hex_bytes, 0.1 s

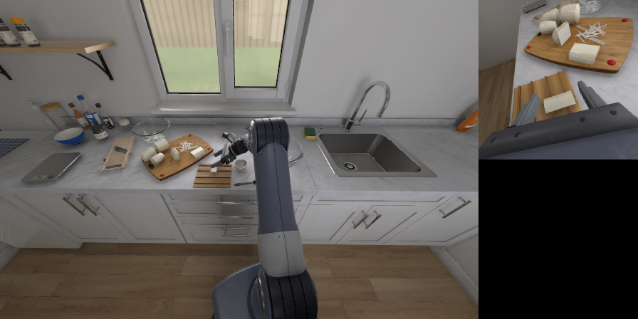R -130 590 644, -80 59 7, 8 0 100, 77. Base. Camera 1560, 0 67 74, 100 0 0

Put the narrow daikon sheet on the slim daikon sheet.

7E67E67E982F7FF7D64BC800800800
